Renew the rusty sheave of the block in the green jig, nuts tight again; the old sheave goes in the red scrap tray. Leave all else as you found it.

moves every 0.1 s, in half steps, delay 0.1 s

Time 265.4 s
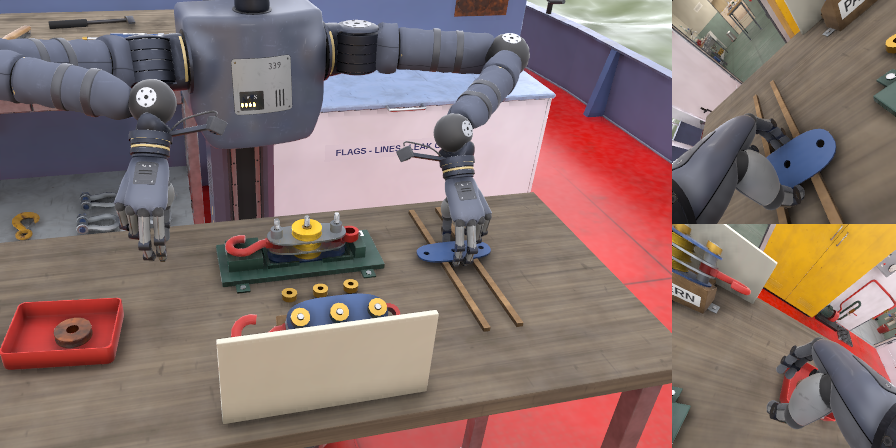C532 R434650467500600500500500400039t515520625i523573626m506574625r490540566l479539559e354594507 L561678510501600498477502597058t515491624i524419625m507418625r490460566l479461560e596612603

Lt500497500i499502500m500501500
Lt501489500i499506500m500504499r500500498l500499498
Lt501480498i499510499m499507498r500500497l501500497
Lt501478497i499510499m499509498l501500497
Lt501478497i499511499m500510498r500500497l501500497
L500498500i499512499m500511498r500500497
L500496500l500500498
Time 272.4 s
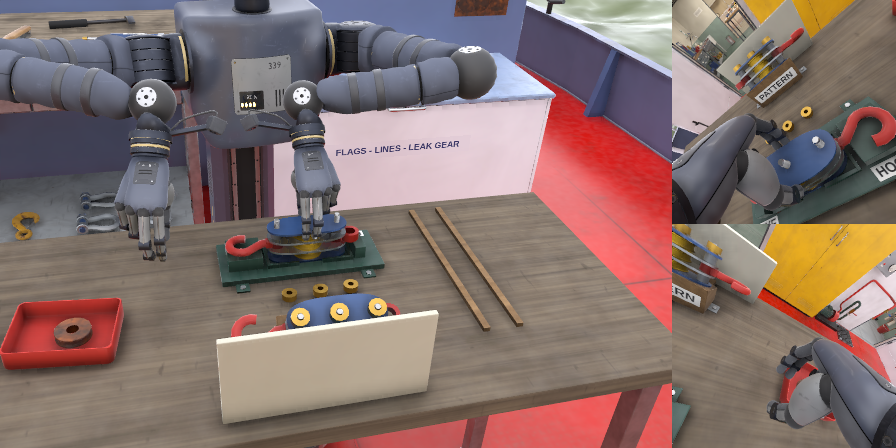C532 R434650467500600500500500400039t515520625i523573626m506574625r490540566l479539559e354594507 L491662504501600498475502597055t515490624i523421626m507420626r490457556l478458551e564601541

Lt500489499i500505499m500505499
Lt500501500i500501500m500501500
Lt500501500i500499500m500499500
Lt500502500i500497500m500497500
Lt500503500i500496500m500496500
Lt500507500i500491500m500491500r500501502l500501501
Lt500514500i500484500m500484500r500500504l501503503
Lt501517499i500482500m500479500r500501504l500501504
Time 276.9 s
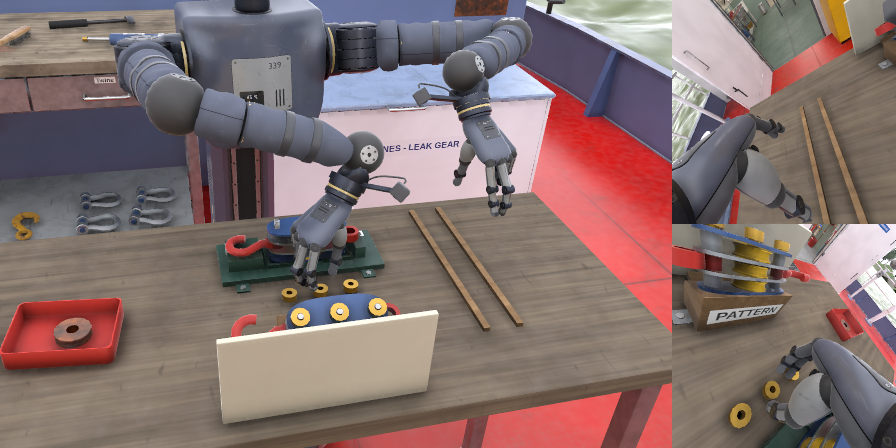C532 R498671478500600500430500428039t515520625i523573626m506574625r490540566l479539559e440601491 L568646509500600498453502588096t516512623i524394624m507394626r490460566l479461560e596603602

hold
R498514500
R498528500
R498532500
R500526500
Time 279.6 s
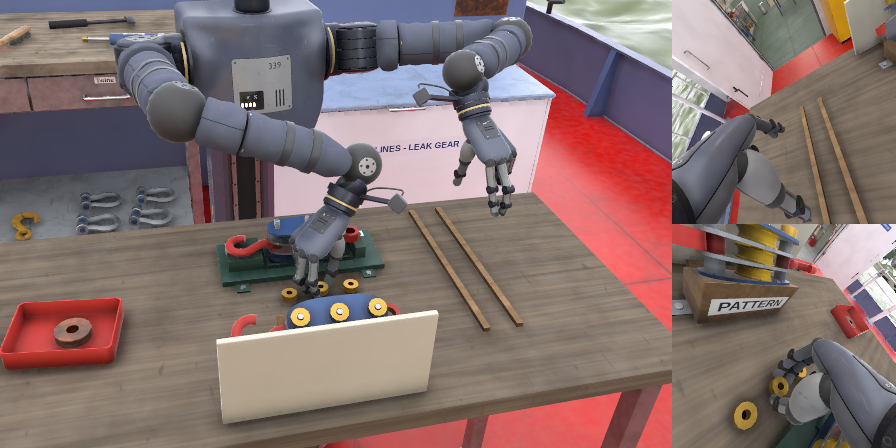C532 R498677478500600500430500428019t515529624i524563626m506562625r491540560l479540554e440604491 L568646509501600498453502588096t516512623i524394624m507394626r490460566l479461560e596603602

Rr500501497l500501498
R500492500t501512497r500501498l500501498
R500476500
R498456504500488500500i499492498r500501499l500501499
R497436510500468500500t502513497
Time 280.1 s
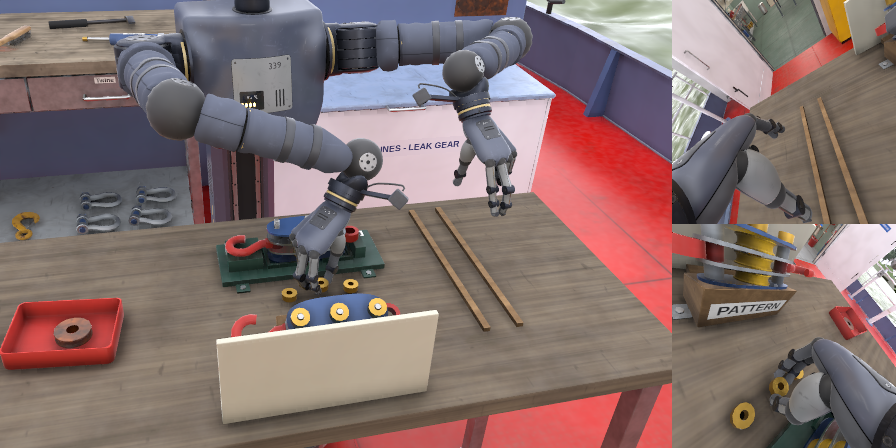C532 R498673478500600500431500427019t515529624i524563626m506562625r490541557l478541552e440602491 L568646509500600498453502588096t516512623i524394624m507394626r490460566l479461560e596603602

R497432516500444500500r500502499
R495444522502422500500m500495498
R492456528502408500500t502514496i498491497
R492460528500404500500
R494464530500404500500
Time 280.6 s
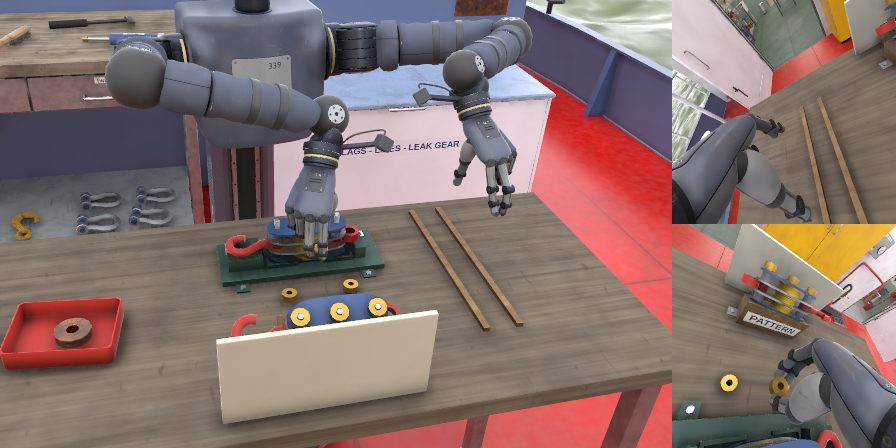C532 R497659483500600500489500401019t515529624i524563626m506562625r490543556l478542551e426590489 L568646509500600498453502588096t516512623i524394624m507394626r490460566l479461560e596603602

R494468532500404500500
R492474534500404500500
R492484540502404500500e412506499
R489492543502404500500e422508503
R489498545502404500500
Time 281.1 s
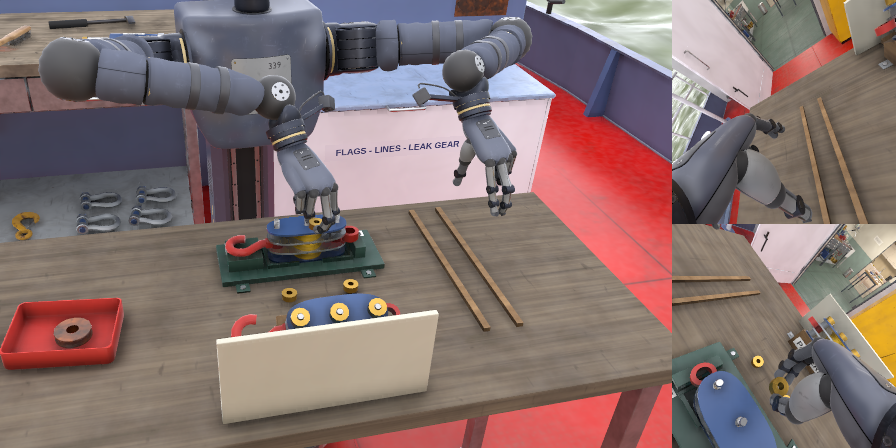C532 R495652493499600500570500429019t515529624i523563626m506562625r490543556l478542551e403587488 L568646509500600498453502588096t516512623i524394624m507394626r490460566l479461560e596603602

R492500542502412498500
R494500536502426498500
R497500522502450500500
R499500510502478500500
hold
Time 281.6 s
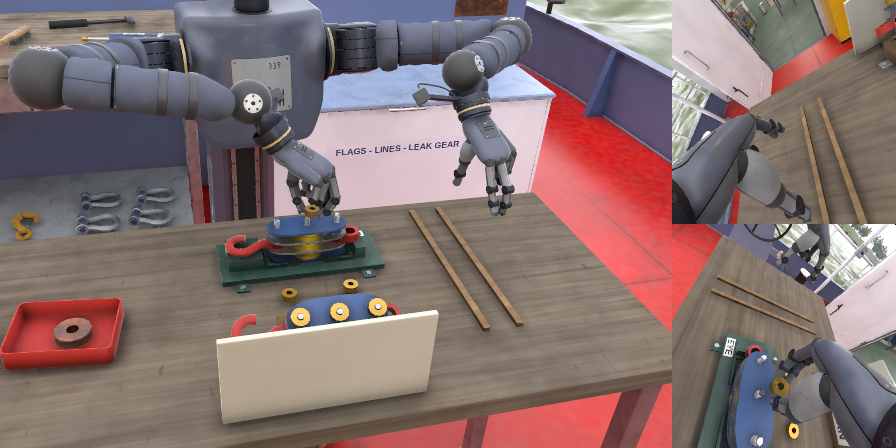C532 R493652501500600500599500485019t515529624i523563626m506562625r490543556l478542551e391591489 L568646509501600498453502588096t516512623i524394624m507394626r490460566l479461560e596603602

R500500500500500500500
hold
R494502506
R487504515
R485508519
R491514514
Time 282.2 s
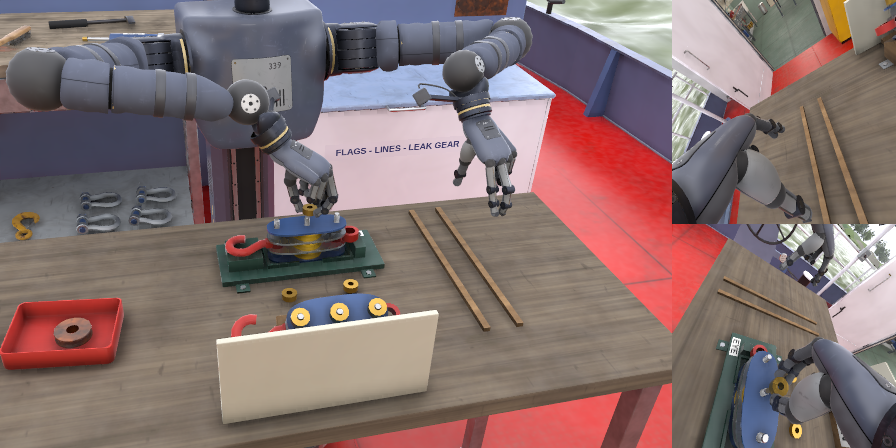C532 R492652503500600500599500486019t515529624i523563626m506562625r490543556l478542551e390591489 L568646509501600498453502588096t516512623i524394624m507394626r490460566l479461560e596603602

R498518506
R500516500
R500510500
hold
hold
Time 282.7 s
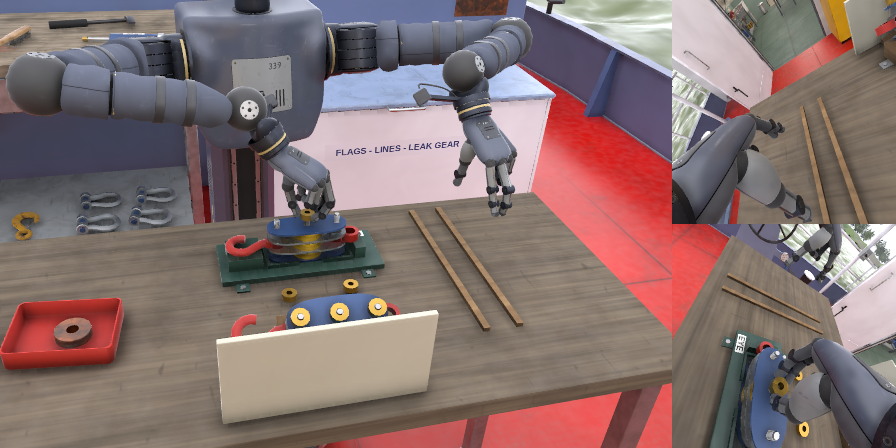C532 R491656505500600500599500486019t515529624i523563626m506562625r490543556l478542551e390593488 L568646509500600498453502588096t516512623i524394624m507394626r490460566l479461560e596603602

hold
R500506500
R500512500e504498500
hold
R500502500
hold
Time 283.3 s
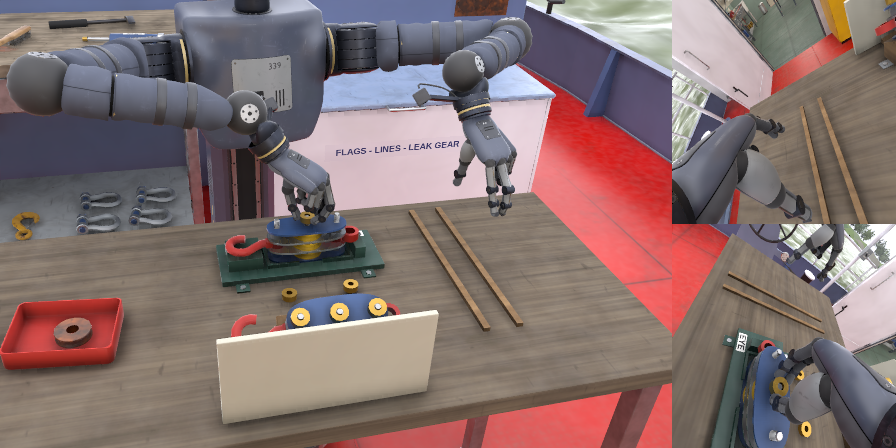C532 R491657505500600500599500486019t515529624i523563625m506562625r490543556l478542551e390593488 L568646509501600498453502588096t516512623i524394624m507394626r490460566l479461560e596603602

hold
R498500500500528500500
R498502500500558500500
R500502500500580502500e543506488
R500502500500594502500
R500502500500602500500
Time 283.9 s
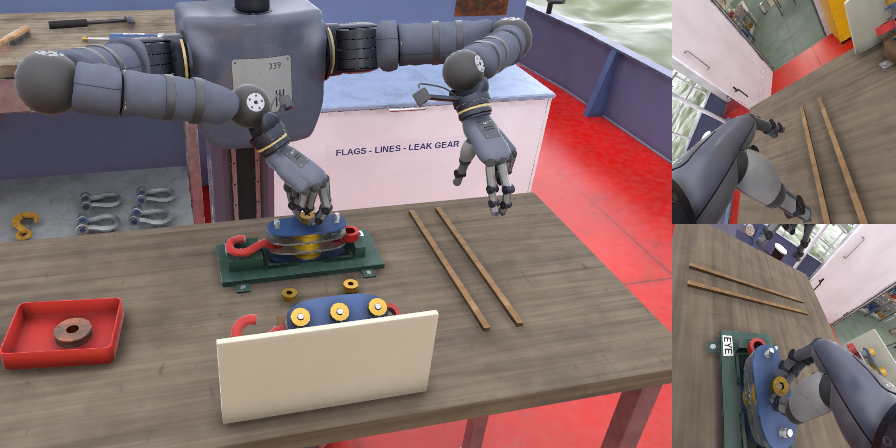C532 R491657505500600500588500452019t515529624i523563625m506562625r490543556l478542551e395593487 L568646509501600498453502588096t516512623i524394624m507394626r490460566l479461560e596603602

R500502500500606500500
R500500498500606500500
R500500498500606502500e611492514
R500502500500608502500e609470528
R500502500500608502500i499491497m500496499e598448540
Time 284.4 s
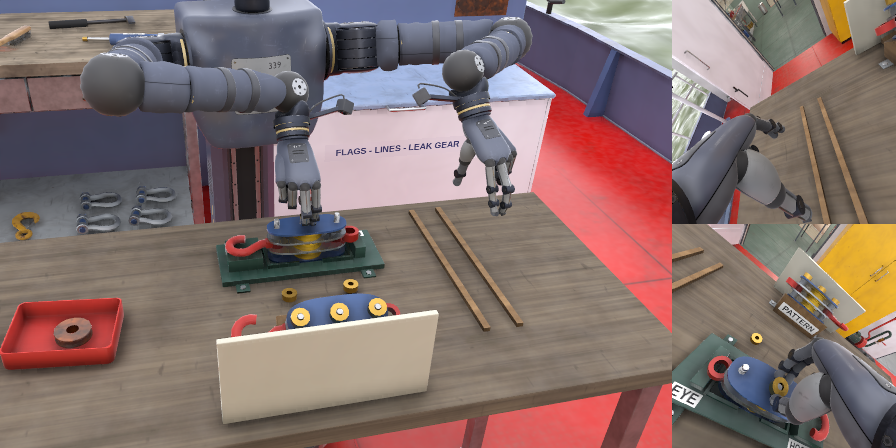C532 R491658505501600501512500401019t515529624i523563625m506562625r490543556l478542551e421592488 L568646509501600498453502588096t516512623i524394624m507394626r490460566l479461560e596603602

R500500500500606502500e583442547
R500500498500606502500e570460542
R500500498502608500500
R500500498502608500500e532536500
R500502498502608500500
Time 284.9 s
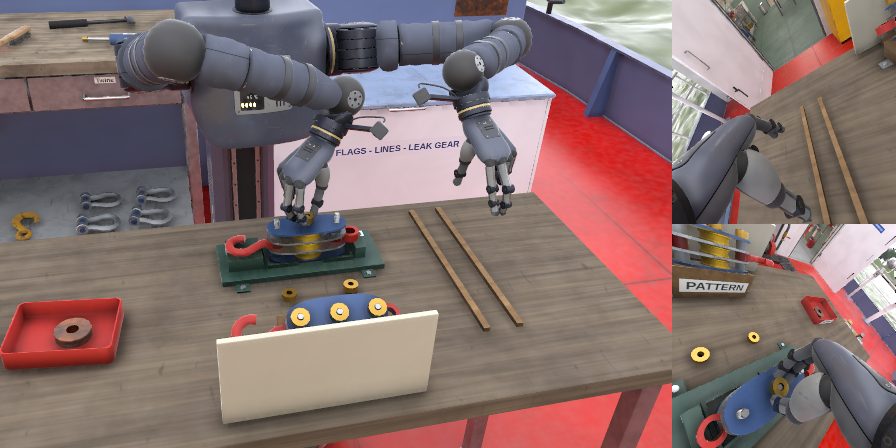C532 R491658505500600499424500435019t514529624i524562625m506562625r490543556l478542551e440582497 L568646509501600498453502588096t516512623i524394624m507394626r490460566l479461560e596603602

R500502498502608500500
R500500498502608500500t505514496e495538486
R500502498502608500500
R498502498500608498500
R498500498500608498500
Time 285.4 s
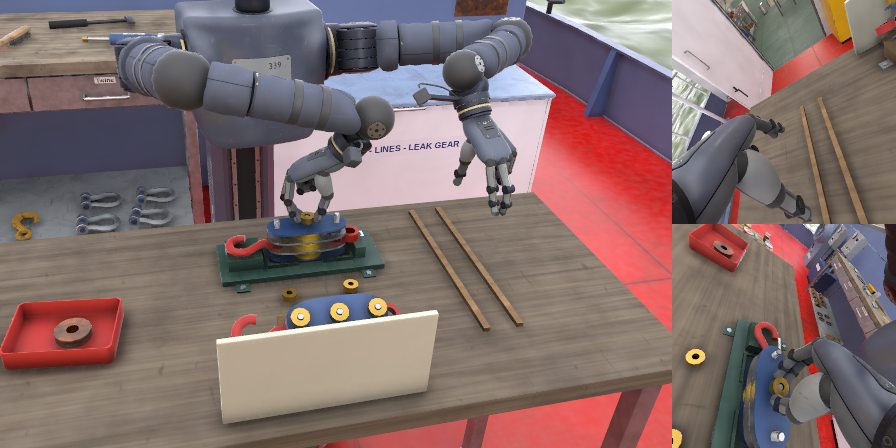C532 R491658505499600500404499526019t514529624i524562625m506562625r490543556l478542551e442593494 L568646509501600498453502588096t516512623i524394624m507394626r490460566l479461560e596603602

R500500498502608498500
R500500496502608498500t506515496
R498500496500608498500
R498500498500608498500
R498500498502608498500
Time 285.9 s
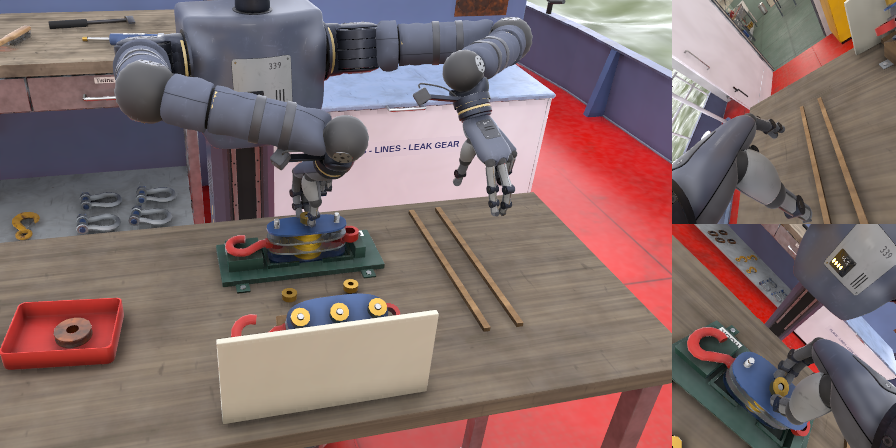C532 R491658505499600499468501595019t514529624i524562625m506562625r490543556l478542551e427595488 L568646509500600498453502588096t516512623i524394624m507394626r490460566l479461560e596603602

R498500496502608498500
R498500496500608498500
R498500498500604498500e413454513
R498500498500568496500
R498500498500528496500
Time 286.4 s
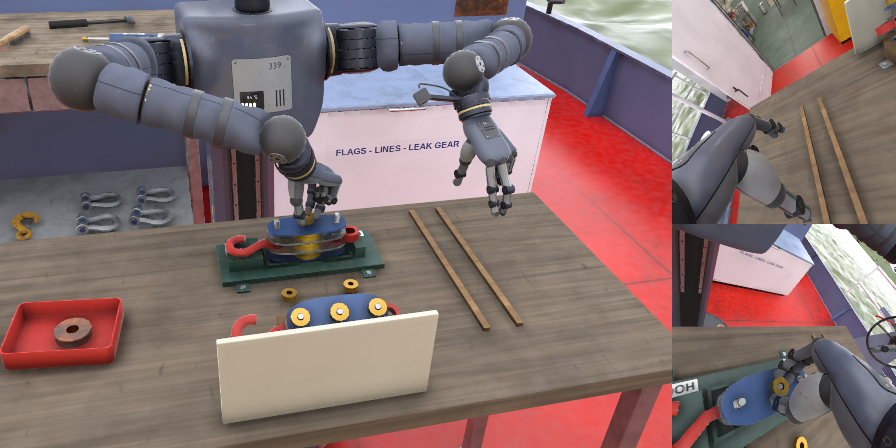C532 R491658505499600500559501580019t515529624i524563625m506562625r490543556l478542551e404589488 L568646509500600498453502588096t516512623i524394624m507394626r490460566l479461560e596603602

hold
hold
R498500500500498500500t504511498i498492498
R498500500500494500500t501504499i499497499m500498499
R498500500500488498500t500499500i500501500m500501500
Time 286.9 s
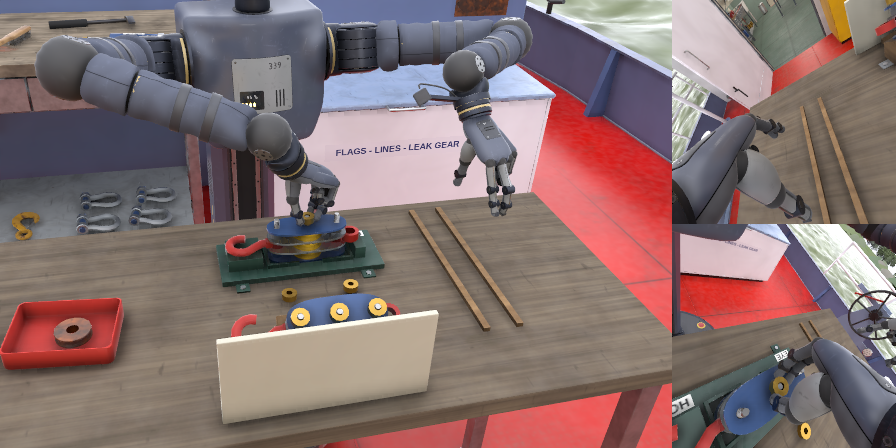C532 R491658505500600500568500573019t515529624i524563625m506562625r490543556l478542551e402587488 L568646509500600498453502588096t516512623i524394624m507394626r490460566l479461560e596603602

R498500498500478498500t500498500i501502500m500502500
R498502498500452500500t500497500i500503500m500503500
R500502500500426500500t500496500i500503500m500504500
R500500500500408500500i500503500
R502498500500400500500m500502500
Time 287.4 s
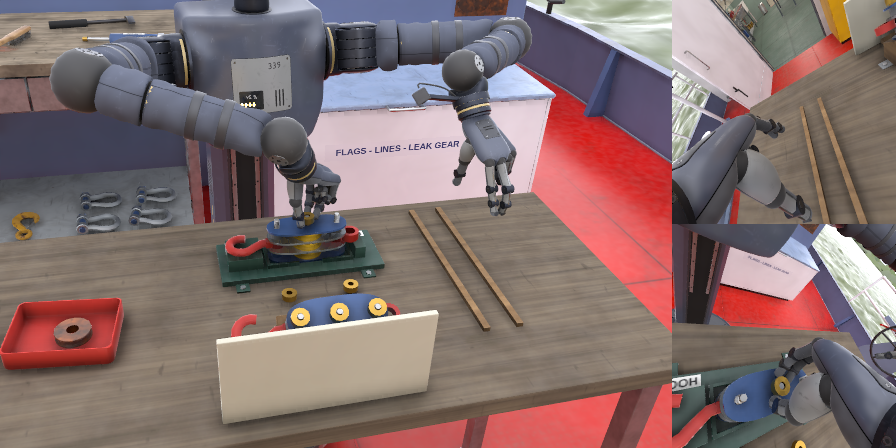C532 R491658505500600500539500592027t515526624i524567625m506567625r490543556l478542551e409592487 L568646509501600498453502588096t516512623i524394624m507394626r490460566l479461560e596603602

R502498500500396500500m500502500r500498504l501498502
R500500500500396500500r500499504l500499503
R500500500500396500500r500498507l500498506
R500500500500396500500e573496522
R500500500498396500500r500500503l500500503
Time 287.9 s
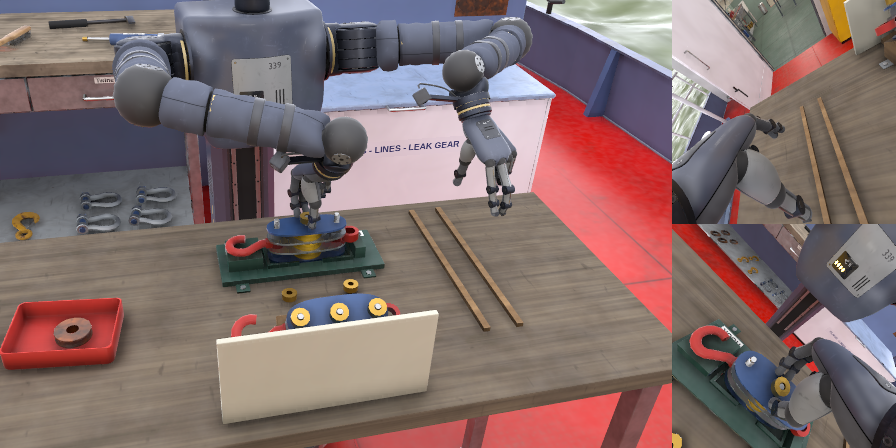C532 R491658505500600501448500586031t515524624i524569626m506569625r490541560l478540555e431596489 L568646509501600498453502588096t516512623i524394624m507394626r490460566l479461560e596603602

R500498500498396500500r500500502l501500502e552464529
R500498502498394502500r500500502
R498498502498396502500
R500500500500396500500r500500501l500500501
R500500498500396500500
